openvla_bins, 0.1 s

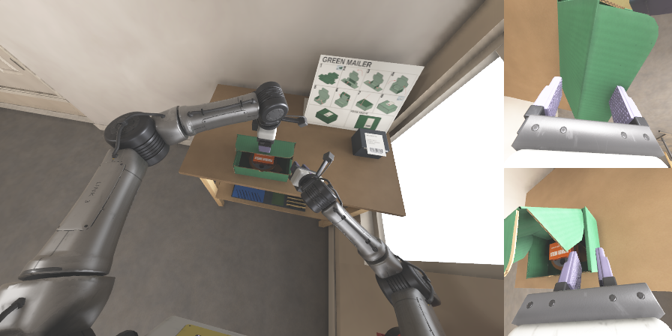R 176 1 635, -8 -46 89, 93 29 24, 26. L 51 -104 584, 2 34 94, -19 92 -33, 78. Base. Head 12 63. Camera 691, 0 -45 -89

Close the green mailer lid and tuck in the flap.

131 127 133 113 111 127 1 128 128 128 128 128 128 212 128 128 128 128 128
